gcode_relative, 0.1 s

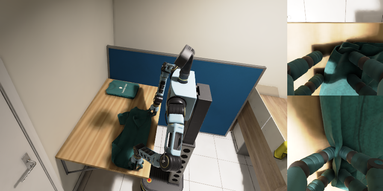R 232 -271 20, 21 0 -98, 98 0 21, 0, tips 18 -5 132, 19 11 133, -19 10 133, -19 -7 133. L 269 302 18, 8 0 -100, 100 -1 8, 34, tips 18 26 131, 19 -25 131, -19 -25 131, -19 25 131. Base. Camera 179 992 1259, 9 -78 -62, -98 -18 8

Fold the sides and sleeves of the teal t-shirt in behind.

T2 G91 G1 X1.4 Y0.0 Z0.9 A0.2 B-0.4 C0.0 S25.4
T2 M100 (thumb) 0.0 -1.3 0.0
T2 M100 (index) 0.0 1.4 0.0
T2 M100 (middle) 0.0 1.4 0.0
T2 M100 (ring) 0.0 -1.3 0.0
